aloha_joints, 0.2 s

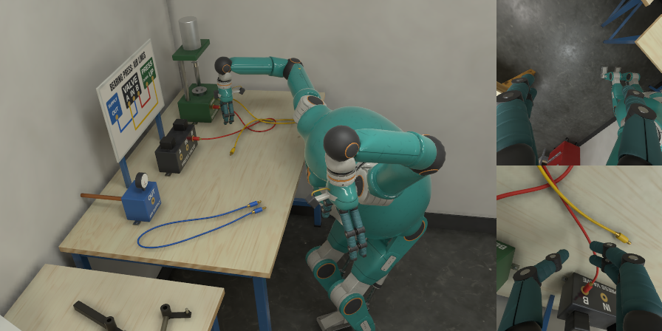R joints -40 78 83 109 100 -101 -85, 286 -571 923, 8 0 -100, 3 100 1, 30, tips 0 -24 145, 12 23 147, -12 23 146. L joints 47 142 -9 69 -46 115 -99, 346 516 1185, 0 0 -100, 0 -100 0, 126, tips 0 75 145, 12 -74 147, -12 -74 147. Torso joints 350. Base. Camera 781 1301 1989, -24 -79 -56, -93 35 -10
[0.821, 2.471, -0.149, 1.211, -0.807, 2.010, -1.722, 1.00, 0.000, 0.075, 0.145, 0.012, -0.074, 0.147, -0.012, -0.074, 0.147, -0.692, 1.366, 1.451, 1.905, 1.738, -1.755, -1.492, 0.24, 0.000, -0.024, 0.145, 0.012, 0.023, 0.147, -0.012, 0.023, 0.146, 0.350, 0.000, 0.000, 0.000]

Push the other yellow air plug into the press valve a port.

[0.820, 2.471, -0.149, 1.210, -0.807, 2.010, -1.722, 1.00, 0.000, 0.075, 0.145, 0.012, -0.074, 0.147, -0.012, -0.074, 0.147, -0.659, 1.368, 1.418, 1.971, 1.756, -1.747, -1.688, 0.24, 0.000, -0.024, 0.146, 0.012, 0.024, 0.146, -0.012, 0.023, 0.146, 0.350, 0.000, 0.000, 0.000]
